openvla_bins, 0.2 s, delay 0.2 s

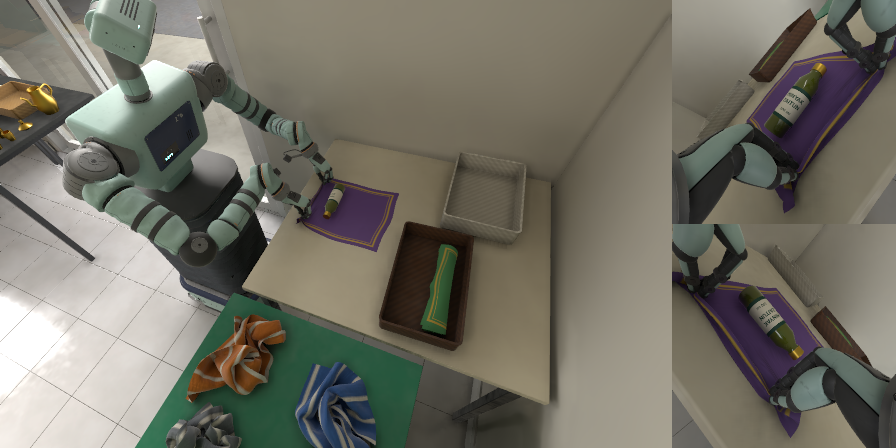R -109 -33 1076, 9 61 79, 97 14 -22, 0, tips 12 34 105, 18 39 104, 3 39 104. L -42 -158 1167, 9 62 78, -86 -35 37, 0, tips 12 -34 105, 19 -40 105, 4 -41 105. Base. Camera 838, -7 -61 -79

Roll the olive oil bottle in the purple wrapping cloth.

128 127 127 128 128 128 0 128 128 128 128 128 128 128 128 128 128 127 127 129 128 128 0 128 128 128 128 128 128 128 128 128 128 128 128
